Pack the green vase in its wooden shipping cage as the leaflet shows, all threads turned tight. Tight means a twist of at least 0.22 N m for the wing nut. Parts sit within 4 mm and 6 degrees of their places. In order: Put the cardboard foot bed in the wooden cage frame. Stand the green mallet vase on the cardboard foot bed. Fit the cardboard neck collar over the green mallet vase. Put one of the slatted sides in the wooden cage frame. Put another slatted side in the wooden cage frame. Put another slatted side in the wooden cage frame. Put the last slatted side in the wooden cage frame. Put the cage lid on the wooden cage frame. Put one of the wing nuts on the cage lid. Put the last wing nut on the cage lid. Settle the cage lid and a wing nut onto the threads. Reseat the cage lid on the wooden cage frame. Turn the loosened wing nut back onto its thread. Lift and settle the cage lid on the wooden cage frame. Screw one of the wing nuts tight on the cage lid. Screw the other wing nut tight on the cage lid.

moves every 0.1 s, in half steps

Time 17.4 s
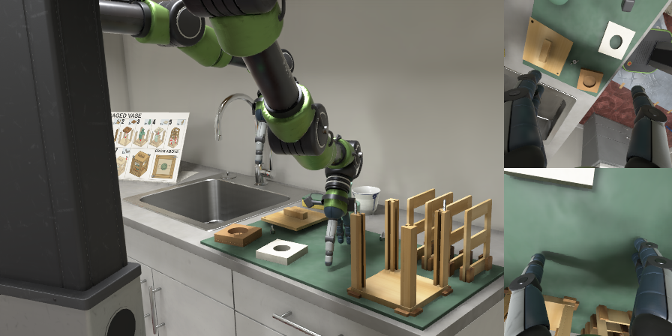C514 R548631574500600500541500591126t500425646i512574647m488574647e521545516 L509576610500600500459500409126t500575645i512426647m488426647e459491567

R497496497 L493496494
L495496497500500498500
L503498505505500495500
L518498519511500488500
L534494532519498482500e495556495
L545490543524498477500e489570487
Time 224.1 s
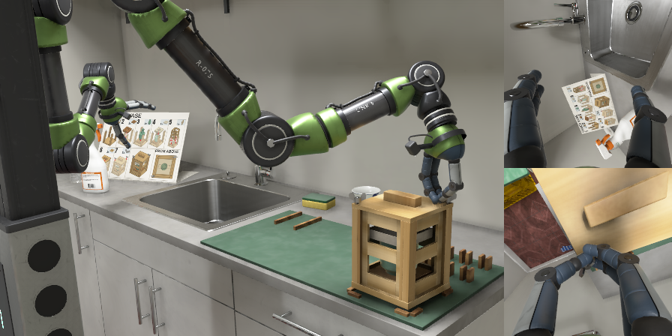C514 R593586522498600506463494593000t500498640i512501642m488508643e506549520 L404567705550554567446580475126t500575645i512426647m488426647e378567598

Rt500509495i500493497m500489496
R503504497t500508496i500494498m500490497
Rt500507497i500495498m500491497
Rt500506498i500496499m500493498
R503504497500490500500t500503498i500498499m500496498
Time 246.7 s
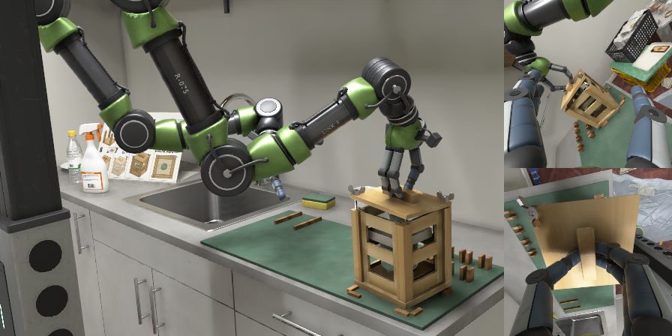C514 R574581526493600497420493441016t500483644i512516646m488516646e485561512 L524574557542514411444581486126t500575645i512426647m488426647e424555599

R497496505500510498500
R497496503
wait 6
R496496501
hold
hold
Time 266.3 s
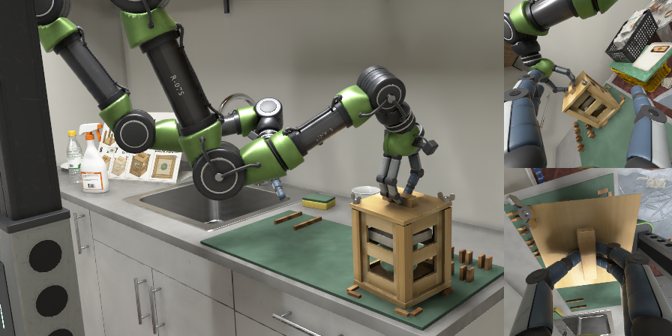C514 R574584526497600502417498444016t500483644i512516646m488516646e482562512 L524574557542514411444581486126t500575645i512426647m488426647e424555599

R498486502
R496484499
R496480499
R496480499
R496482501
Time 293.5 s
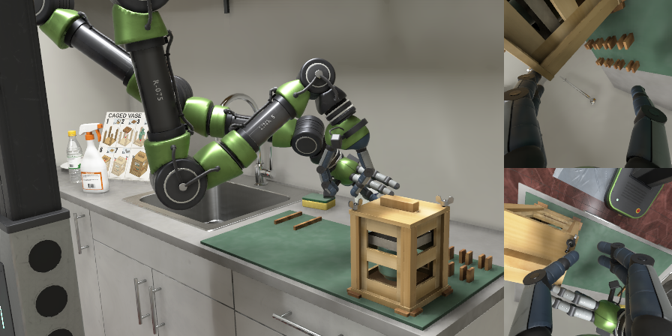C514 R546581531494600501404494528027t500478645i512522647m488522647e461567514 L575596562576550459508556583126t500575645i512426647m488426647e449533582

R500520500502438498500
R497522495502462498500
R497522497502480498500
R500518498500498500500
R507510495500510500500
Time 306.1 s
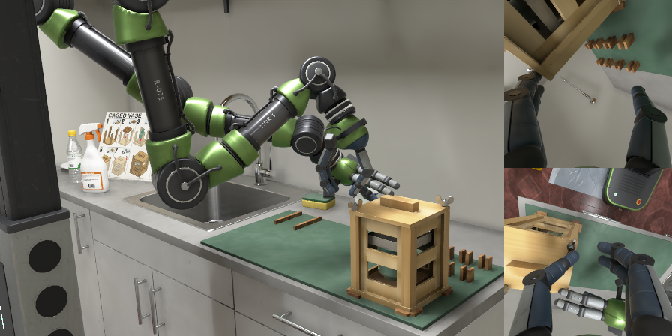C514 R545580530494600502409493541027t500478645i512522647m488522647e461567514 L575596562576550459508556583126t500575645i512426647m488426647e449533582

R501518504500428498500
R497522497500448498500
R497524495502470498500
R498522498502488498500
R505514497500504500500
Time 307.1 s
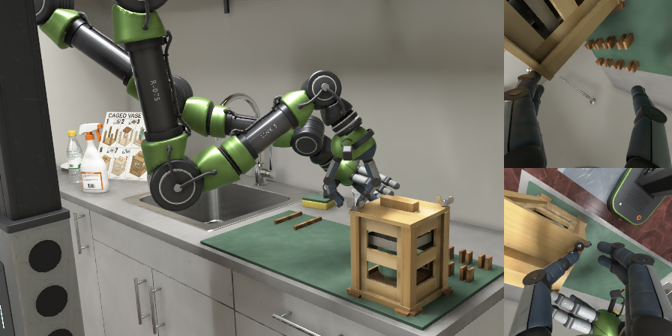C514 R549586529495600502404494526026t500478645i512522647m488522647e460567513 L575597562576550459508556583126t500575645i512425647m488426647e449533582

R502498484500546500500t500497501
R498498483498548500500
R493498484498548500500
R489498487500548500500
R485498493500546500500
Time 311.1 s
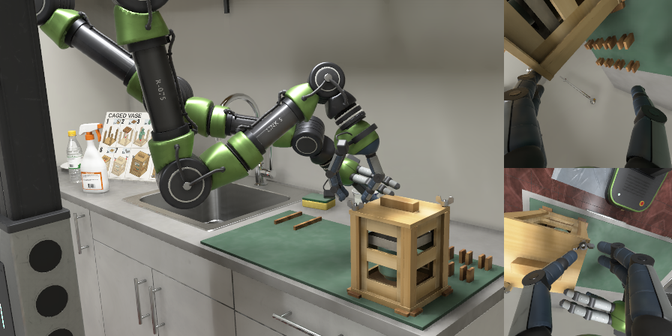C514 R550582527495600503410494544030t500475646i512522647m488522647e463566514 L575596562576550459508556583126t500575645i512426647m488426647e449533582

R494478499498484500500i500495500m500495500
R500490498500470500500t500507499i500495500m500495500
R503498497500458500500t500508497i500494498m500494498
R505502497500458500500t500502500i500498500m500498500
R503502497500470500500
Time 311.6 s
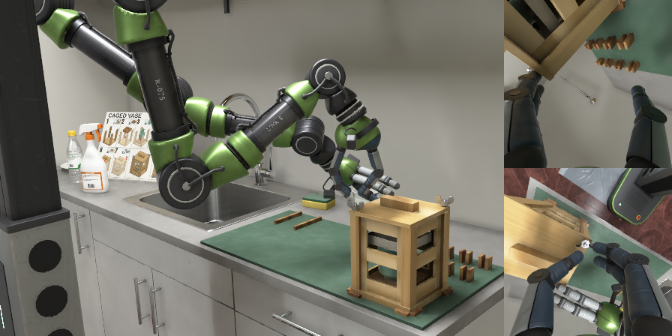C514 R551580527494600501403494522014t500484645i512515646m488515646e464566513 L575596562576550459508556583126t500575645i512426647m488426647e449533582

R500500500500484498500t500498501m500501501
hold
hold
R496498499500500500500
R496500499
R496508499500498500500
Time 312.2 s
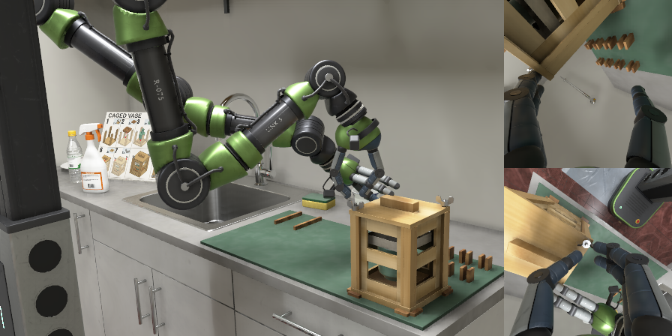C514 R551580527494600501402494517016t500483645i512516647m488516647e463566513 L575596562576550459508556583126t500575645i512426647m488426647e449533582

R496520499500496500500
R496526499
R498526500
R498518502
R498512502500504500500
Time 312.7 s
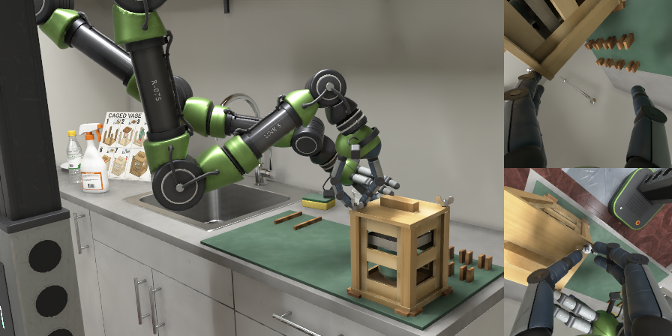C514 R551585527494600501401494516016t500483645i512516647m488516647e461567513 L575596562576550459508556583126t500575645i512426647m488426647e449533582

R498504500500526500500
R500500500500552500500
R500498498500572500500
R500498498500580500500 Li500504501
R500498498500580500500
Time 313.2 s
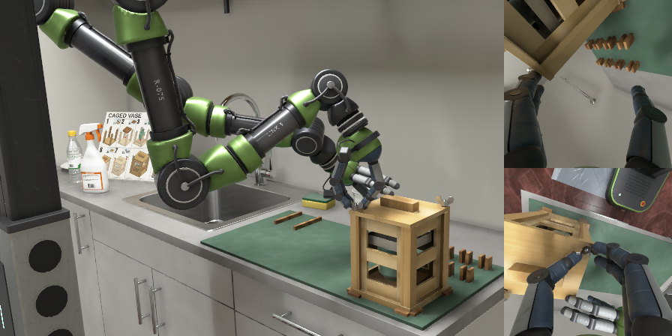C514 R551586526495600503413494549016t500483646i512516647m488516647e463566514 L575596562576550459508556583126t500575645i512426647m488426647e449533582

R500498498500582500500
R500498498498580500500
R501496496498574500500
R498498498498538500500
R498498500500498500500 Li500504502
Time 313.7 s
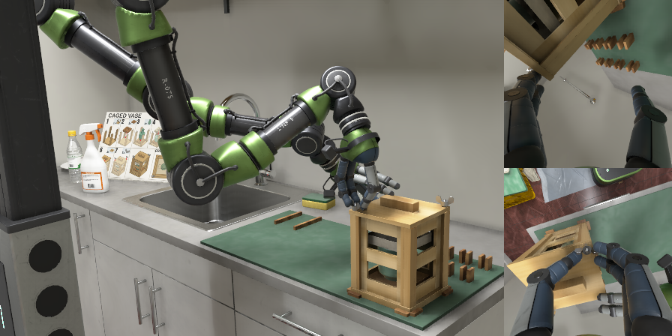C514 R552586526497600505450494587016t500483645i512516647m488516647e469565516 L575596562576550459508556583126t500575645i512426646m488426647e449533582

R496498501500472500500
R496496501500468500500
R496496501500478500500 Li500505502
R498492502500488500500
R498484502
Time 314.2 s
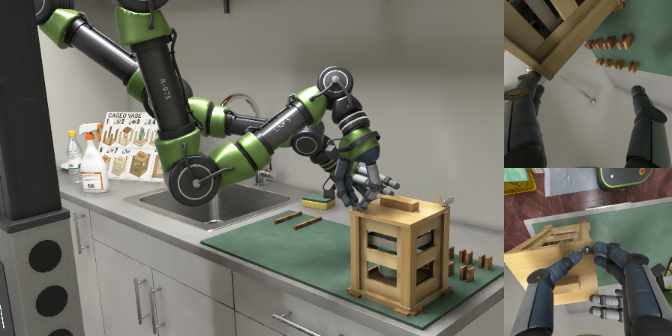C514 R552586526496600505436494577016t500483645i512516647m488516647e467566515 L575596562576550459508556583126t500575645i512426647m488426647e449533582

R498476502
R496470501
R496472499500498500500
R496480499500486500500
R495490497500470500500
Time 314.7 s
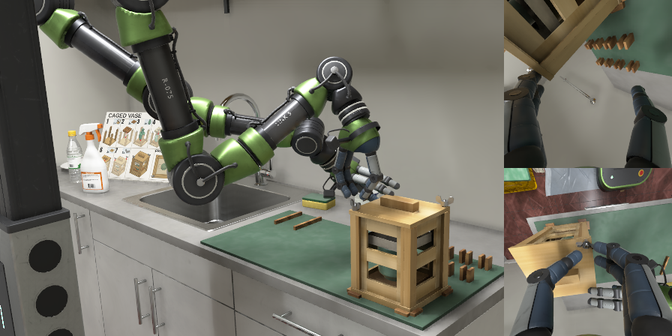C514 R552581526496600505434494575016t500483645i512516647m488516647e469565516 L575596562576550459508556583126t500575645i512426647m488426647e449533582

R493498494500448500500
R492500492500430500500
R492500490500418500500
R492500490500418498500
R494498490500430498500
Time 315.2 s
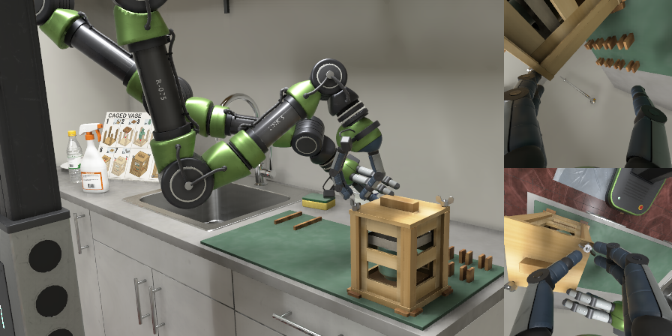C514 R551581525494600502407493535016t500483645i512516647m488516647e464566513 L575596562576550459508556583126t500575645i512426647m488426647e449533582

R495498495500446498500
R497498497500466500500
hold
hold
hold
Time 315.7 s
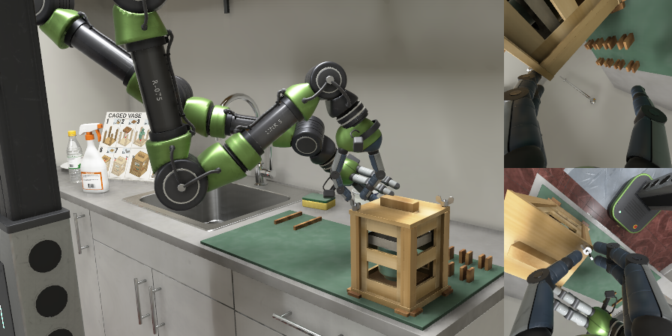C514 R550581524494600500401494510016t500483645i512516647m488516647e462567513 L575596562576550459508556583126t500575645i512426647m488426647e449533582

hold
R496510499500496498500
R496520499500494498500
R496528499500494500500
R496526501t500504500i500495500m500496500
R498518502t500505500m500495500
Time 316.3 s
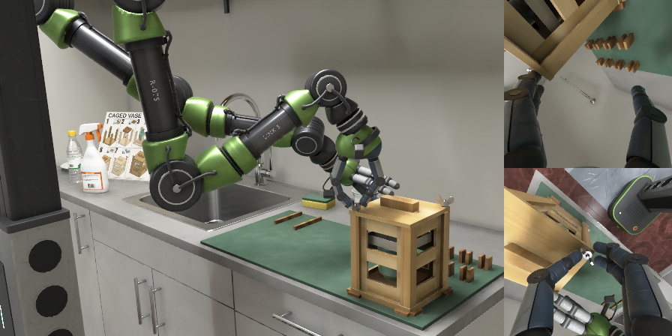C514 R550585524494600500400494507015t500483645i512515647m488515647e460567512 L575596562576550459508556583126t500575645i512426647m488426647e449533582

R498510502500504500500t500505500i500495500m500495500
R496504499500522500500t500503499i500498499m500498499
R494502501500542500500t500509496i500494497m500493497
R494500501500556500500t500516491i500489494m500487493
R494500501500564500500t500518490i500488494m500485493
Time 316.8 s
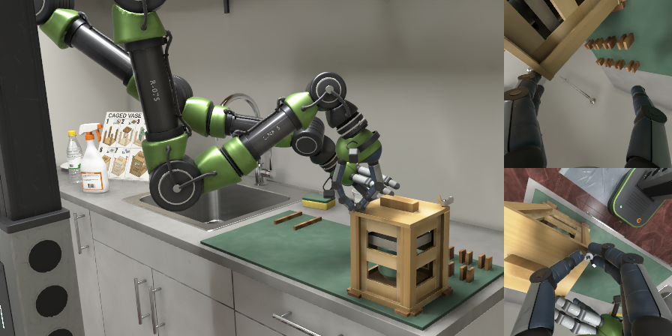C514 R550586524494600502404494526006t500487645i512507644m488513647e460567512 L575596562576550459508556583126t500575645i512426647m488426647e449533582

R492500500500566500500t500520489i500490495m500483492 Li500505502
R491498502500566500500t500522488i500492496m500479490
R491496502500566500500t500523487i500493496m500477489
R491496504498566500500m500476489
R491496502498568500500
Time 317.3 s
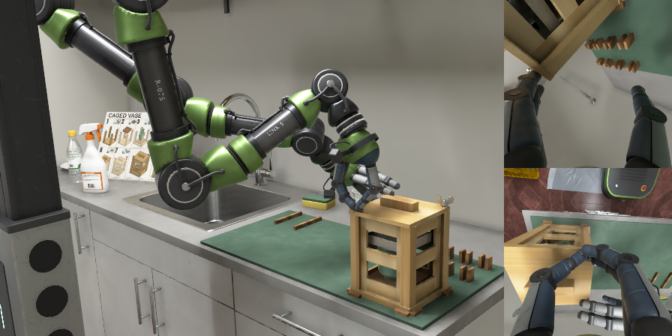C514 R550586524495600505425493566001t500489644i512500641m488514646e463566514 L575596562576550459508556582126t500575645i512426647m488426647e449533582

R491496504498568500500i500494497
R491496504500568500500
R493496505500564500500
R493498503500548500500 Li500506501
hold
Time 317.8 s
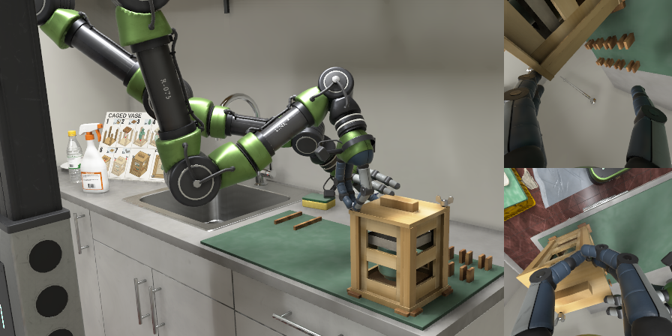C514 R549586524498600506461494592002t500488644i512499640m488515647e468566515 L575596562576550459508556582126t500575645i512426647m488426647e449534582

hold
Rm500473487 Li500505502
hold
R495498503500500502500t500518491i500496498m500479491
R496498501500480500500t500506498i500499500m500493498 Li500505502
R496498501500456500500t500499500i500501500m500501500
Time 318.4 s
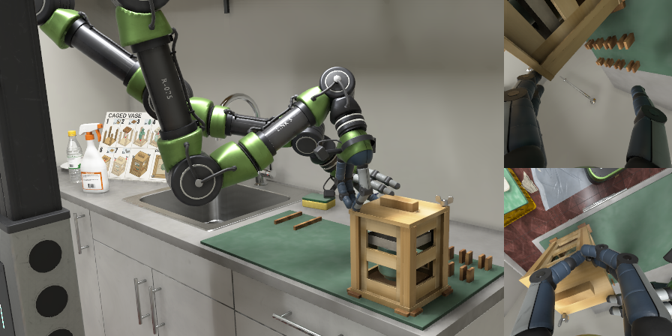C514 R549586524498600506461494592002t500488644i512499641m488515646e468566516 L575596562576550459508556583126t500575645i512426646m488426647e449533582

R496498499500444500500t500498500i500502500m500503500
R496498499500446500500t500498500i500502500
R498496498500464500500
R498492500m500501500 Li500504502
R498484500t500500499i500500499
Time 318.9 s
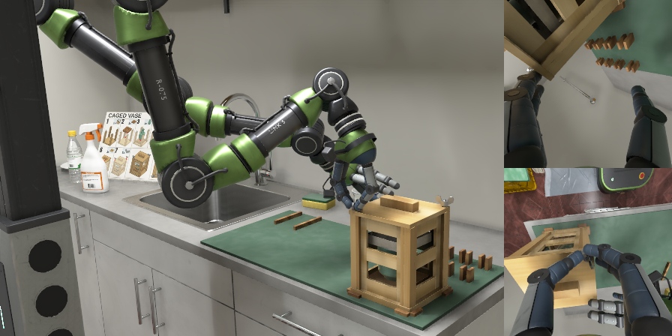C514 R549586524496600505434494575008t500485644i512502642m488518647e464566514 L575596562576550459508556583126t500575645i512426646m488426647e449533582

R498476500t500501499
R498470500
R498470500i500503500m500499500 Li500505502
Rt500498501i500510504
R496490501t500497502i500512505
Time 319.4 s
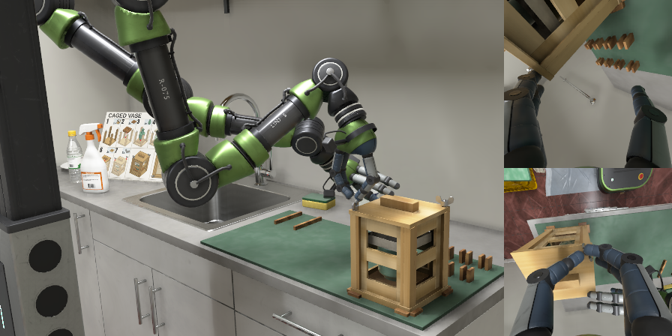C514 R549581524496600505434494575009t500486643i512505641m488517646e467566515 L575596562576550459508556583126t500575645i512426647m488426647e449533582

Ri500511505
Rt500498501
Ri500504501
R500496500500498500500i500502501
R508490500t500499500
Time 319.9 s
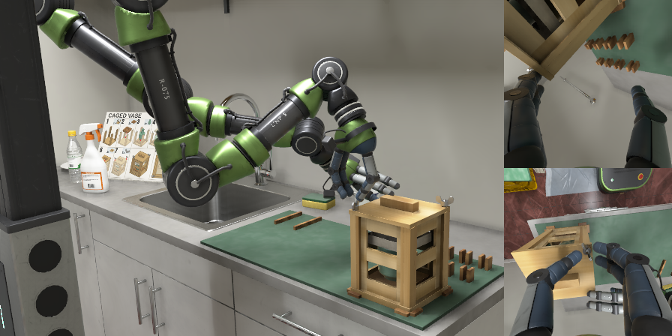C514 R549581524496600505434494574017t500483645i512516646m488517646e467566515 L575596562576550459508556583126t500575645i512426647m488426647e449533582

R520480501500494500500t500495500i500505500m500504500
R547466503500490500500t500495500i500506500m500505500 Li500504502
R573454504500486500500i500505500
R601454507500480498500t500498500
R619464507500476498500
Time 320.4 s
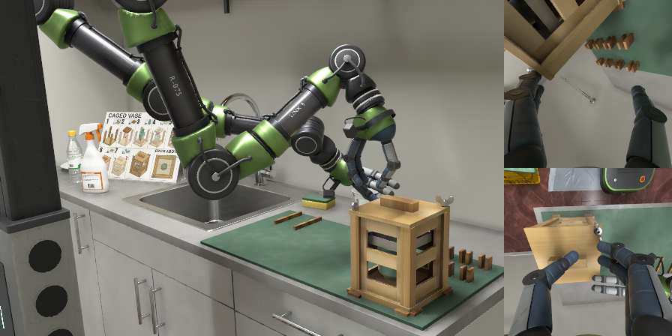C514 R561574525495600505428493569027t500478645i512522647m488522647e479563517 L575596562576550459508556583126t500575645i512426647m488426647e449533582

R630486507500474498500
R630508505498474498500
R620530505498476498500
R605542506500478498500
R579540506500484498500 Li500505501
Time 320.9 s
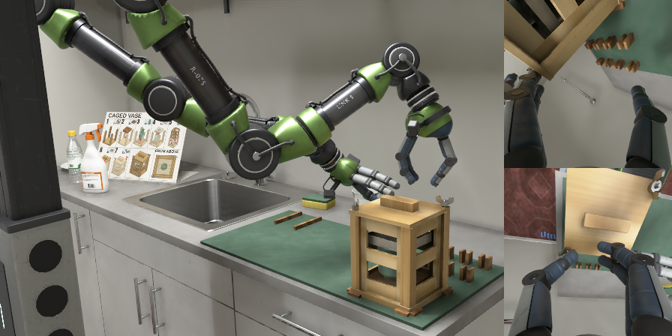C514 R588576526494600503416493554028t500477645i512522647m488522647e498554519 L575596562576550459508556582126t500575645i512426647m488426647e449534582

R552532504500490498500
R526518502
hold
R500500500500498498500
hold
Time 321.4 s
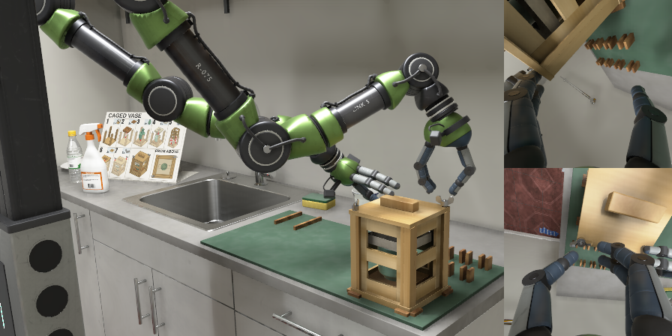C514 R595581526494600503414494550028t500477645i512522647m488522647e502552520 L575596562576550459508556583126t500575645i512426646m488426647e449534582

hold
R496510501500496498500
R493522503500494498500
R493528503500494500500 Li500504502
R496524501500500500500
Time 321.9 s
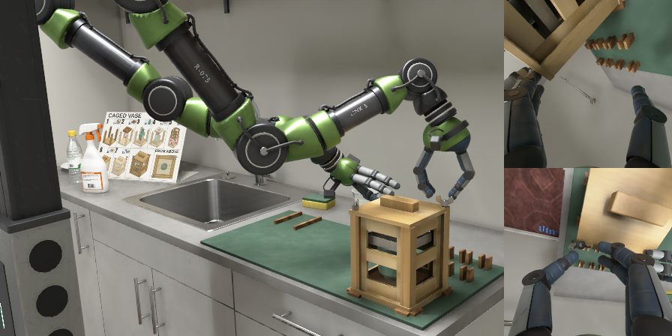C514 R595584527495600503412494548028t500477645i512522647m488522647e501553519 L575596562576550459508556583126t500575645i512426646m488426647e449534582

R499514496500512500500
R500506490500526500500
R499500487500536500500 L496500501
R497496487500542500500
R493498486500542500500
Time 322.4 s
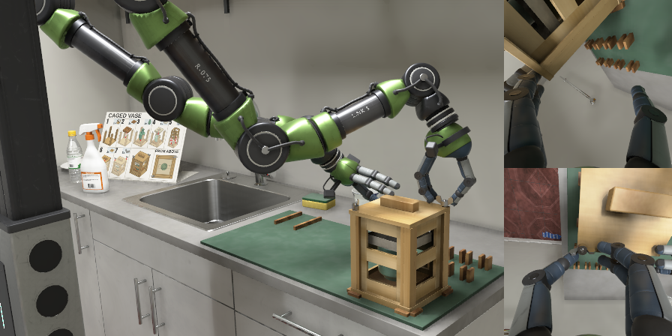C514 R596586525495600504422494562027t500478645i512522647m488522647e502552520 L575597562576550459508556583126t500575645i512425647m488426647e449533582

R489498487498542500500
R486498489498542500500
R483496492500542500500t500499501
R482496498500542500500 Li500506502
R481498502500542500500
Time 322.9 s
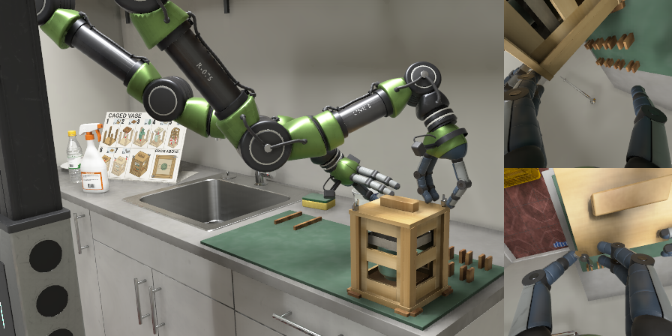C514 R594586523497600505445494583029t500476646i512522647m488522647e503551520 L575597562576550459508556582126t500575645i512425647m488426647e449534582

R482498506500542500500
R483498511500542500500
R487498513500542500500t500502499
R488496516500536502500
R490484510500516502500
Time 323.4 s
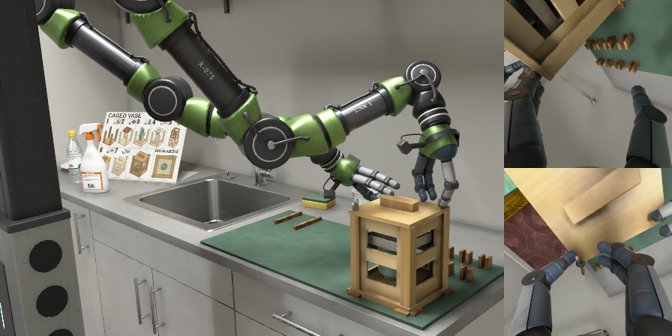C514 R591586525499600506473494596030t500475646i512522647m488522647e504550522 L575597562576550459508556582126t500575645i512426647m488426647e449534582

R491472502500488502500t500503499
R492464498500456500500t500504499
R493466503500430500500
R503476515500412500500t500504499
R513488525500402500500t500501499
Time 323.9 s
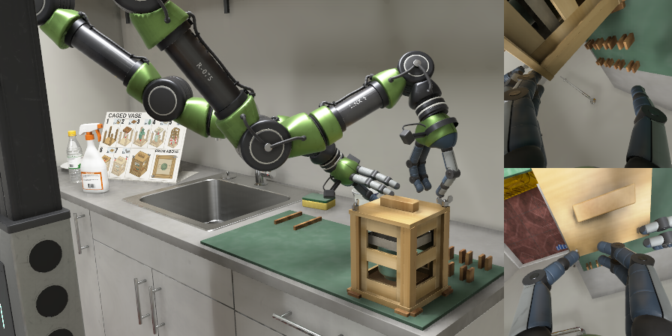C514 R590580526496600505445494583027t500478645i512522647m488522647e502552521 L575597562576550459508556582126t500575645i512426647m488426647e449533582

R517502524500402498500t500499500
R511510515500412498500
R503510505500440498500
hold
hold
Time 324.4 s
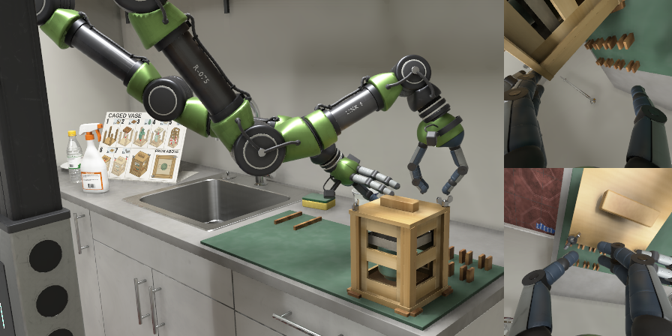C514 R593581529494600502409494541028t500477645i512522647m488522647e500553520 L575597562576550459508556582126t500575645i512426646m488426647e449533582

hold
hold
R497508497500488500500
R495516495500478500500
R495522495500478500500
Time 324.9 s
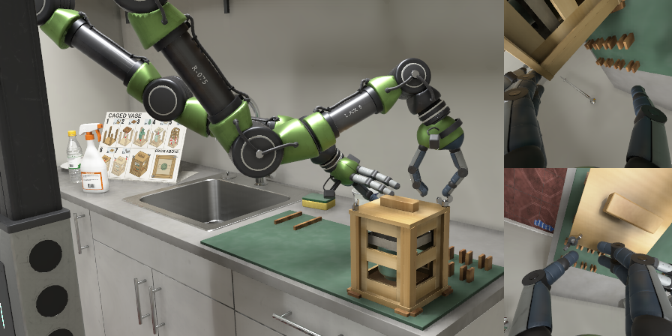C514 R593583529494600502406494534028t500477645i512522647m488522647e499554519 L575597562576550459508556582126t500575645i512426646m488426647e449533582

R497522495500490500500
R503514495500504498500
R510506492500516498500
R513500489500530498500
R512498484500540500500t500498501
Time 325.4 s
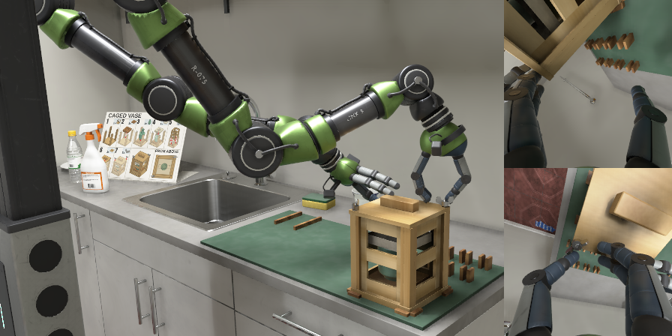C514 R594586527495600503409494541027t500478645i512522647m488522647e499554519 L575597562576550459508556582126t500575645i512426646m488426647e449533582

R508498483500544500500
R502498482500546500500
R498498483500546500500
R493498484500548500500t500498500
R489498487500548500500
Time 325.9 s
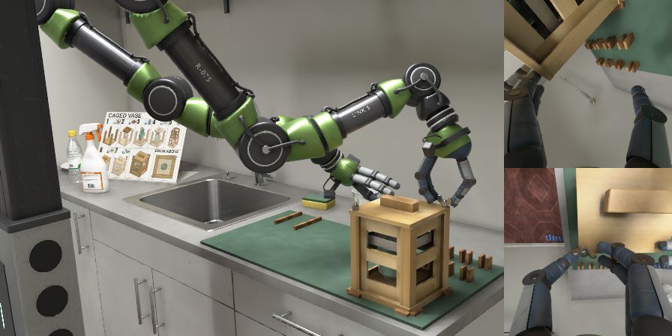C514 R595586524496600505428494569028t500477646i512522647m488522647e502552519 L575597562576550459508556582126t500575645i512426646m488426647e449533582

R486498491500548500500
R482496496500546500500
R482496500500546500500
R481498504500546502500t500501500
R480498508500546502500 Li500506503
